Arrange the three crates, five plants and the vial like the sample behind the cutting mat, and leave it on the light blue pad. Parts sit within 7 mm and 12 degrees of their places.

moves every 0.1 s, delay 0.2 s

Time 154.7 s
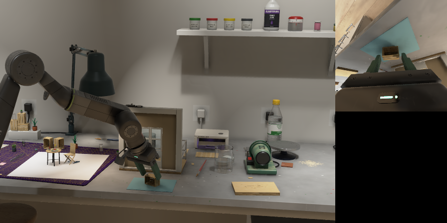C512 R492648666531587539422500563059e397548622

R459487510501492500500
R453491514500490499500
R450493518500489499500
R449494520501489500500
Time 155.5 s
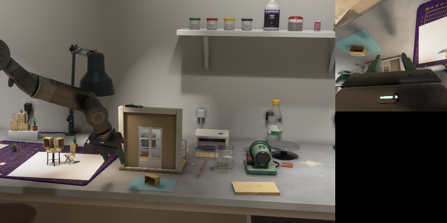C512 R458638675522586547409500542059e373538615

R453495527501488501500
R454494530500488501500
R455494532499488500495
R457494533500488500500
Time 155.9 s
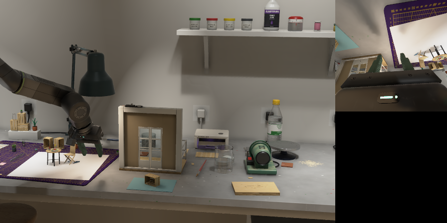C512 R437636686514585550403500526052e364535613

R458494534500488501500
R460494536500487501500
R461494538500486500500
R464494540499486500500
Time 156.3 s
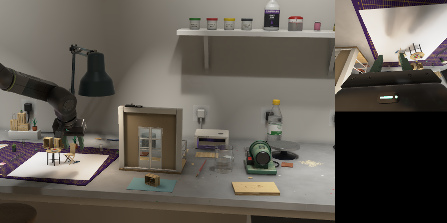C512 R418633701504586551400500508047e359535614

R467495542499485500500
R472497543500483501500
R477498543500482501500
R484499542500482500500
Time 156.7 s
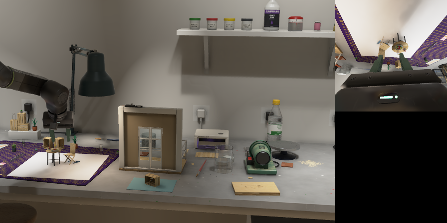C512 R402631719494587549401501487047e359537622

R488499541500482500500
R493499538501482500500
R497499536501482500500
R499499534501482500500
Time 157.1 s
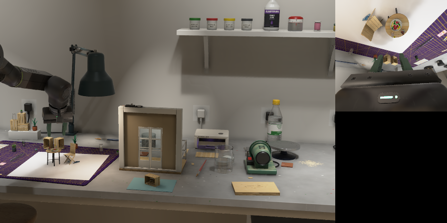C512 R394631738481587545408500460047e363542637

R500499534501482501500
R501499533500482501500
R502499531500482500500
R501500528501485500500
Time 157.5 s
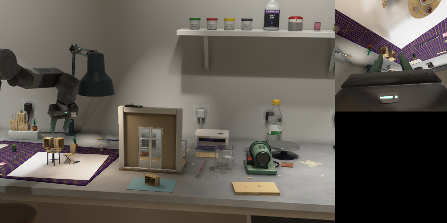C512 R394631751470587539420500439047e368551653

R500502524501487501500
R499506518501491501500
R497509512501495500500
R495510507
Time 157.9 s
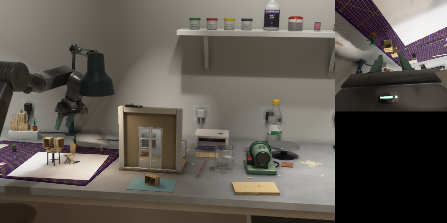C512 R395631765461587531438500422047e374564668

R495511504500499500500
R496510502
R497507501
R498504500
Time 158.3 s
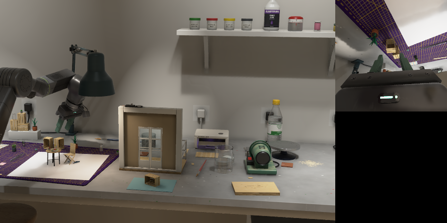C512 R393636770458587528444500417047e374568672

R499502500
R499501499
hold
hold
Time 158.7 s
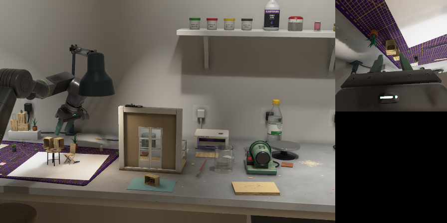C512 R392638771458587528444500417047e374569673

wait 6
R499503500
R497507501
R494511503
R493513504
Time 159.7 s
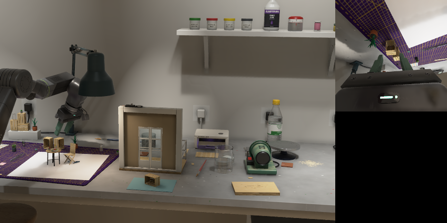C512 R392639771458587528444500417047e374569673

R493514504
R494511503
R496507501
R498503500
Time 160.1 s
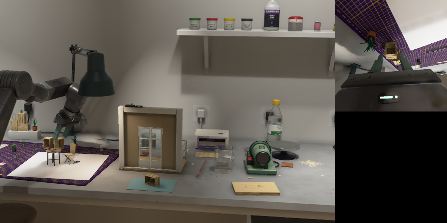C512 R390645773458587528444500417047e373571675

R499501500
hold
R500499499500500500497
R500499499
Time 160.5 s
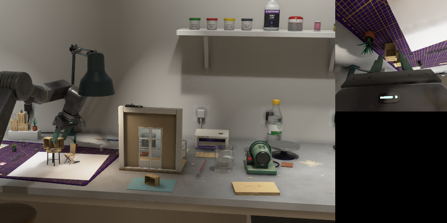C512 R388647773458587528444500417047e373572676

hold
hold
R500499499500500500497
hold
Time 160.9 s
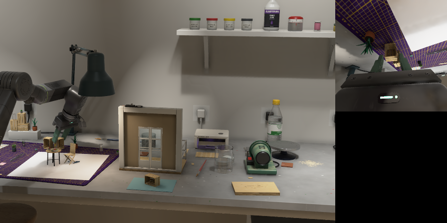C512 R388647773458587528444500417044e373572676

R500499499500500500497
hold
R499499500501500500497
hold
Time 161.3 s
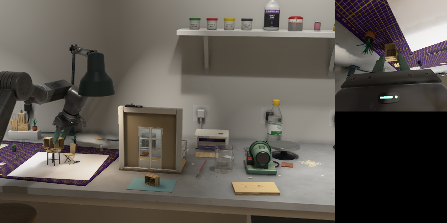C512 R389647773458587528444499417038e373572676

R499499499500500500497
hold
R500500499500500500497
hold
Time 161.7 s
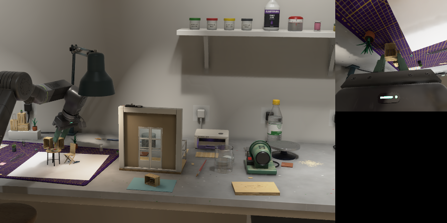C512 R388647773458586528444500417033e373571676

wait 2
R500497499
R501492498
R502485498
R503479497
R503475494500501500500
R502473489500503500500
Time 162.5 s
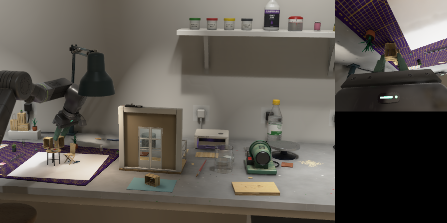C512 R389645773458586528444500417033e373571675

R501475480500507500500
R500478471500510500500
R500481462500514500500
R499483457500517500500
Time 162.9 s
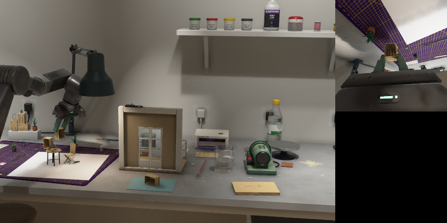C512 R390634768460586530440500420033e372564669

R499484454500518500500
R500486453500518499500
R502487453500518499500
R504488452500517500500
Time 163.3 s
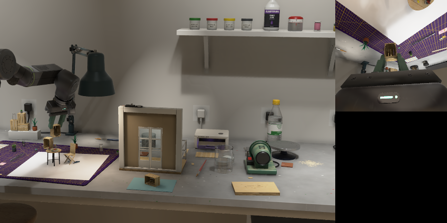C512 R390626750468586539422500437033e366548649

R508491451500517501500
R511494451500517500500
R516497451500517500500
R520500451500516500500
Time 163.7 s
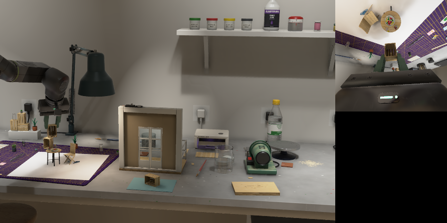C512 R392622730479586547408500460033e360538627

R525503453500516500500
R529505457500515500500
R534506461500514500500
R539506466500513500500
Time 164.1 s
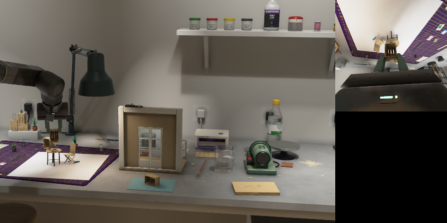C512 R400622708492585551401500484033e355534609

R543504470500511500500
R546504473499511499500
R548504476499510499500
R548504477499510500500
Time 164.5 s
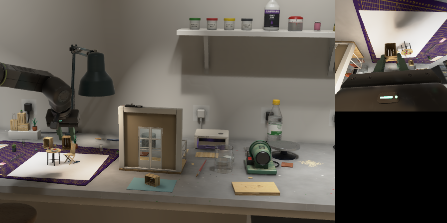C512 R417624693501585553400499504033e354534605

R549504478499510500500
R548504478499510500500
R548504479500510499500
R549503479500510499500
